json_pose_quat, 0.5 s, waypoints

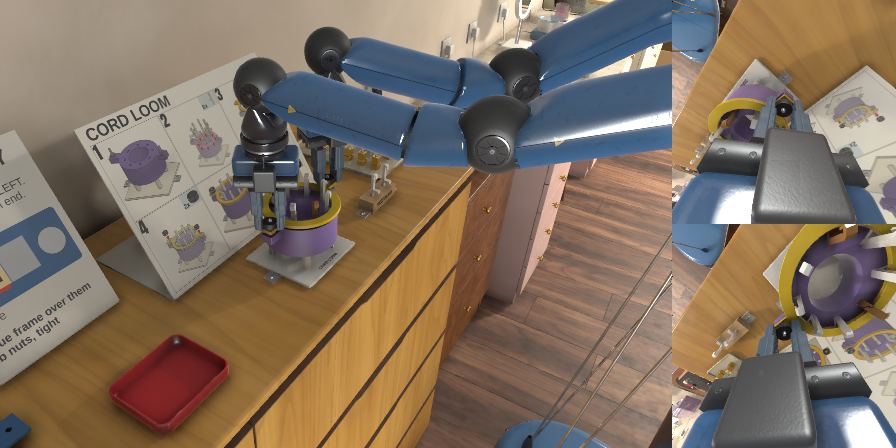R 678 5 1153, 0 0 -100, 77 64 0, 22. L 734 162 1152, 0 0 -100, 97 25 0, 24. Camera 464 869 1676, 18 -80 -58, -97 -23 2
{"right": {"position": [0.678, 0.005, 1.153], "rotation": [0.001, -0.425, -0.905, 0.000], "gripper": 0.022}, "left": {"position": [0.734, 0.162, 1.152], "rotation": [0.001, 0.611, 0.792, -0.001], "gripper": 0.024}}

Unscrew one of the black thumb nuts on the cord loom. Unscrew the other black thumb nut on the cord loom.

{"right": {"position": [0.680, 0.004, 1.153], "rotation": [-0.004, -0.030, -1.000, -0.001], "gripper": 0.033}, "left": {"position": [0.734, 0.160, 1.153], "rotation": [-0.001, 0.246, 0.969, -0.002], "gripper": 0.039}}
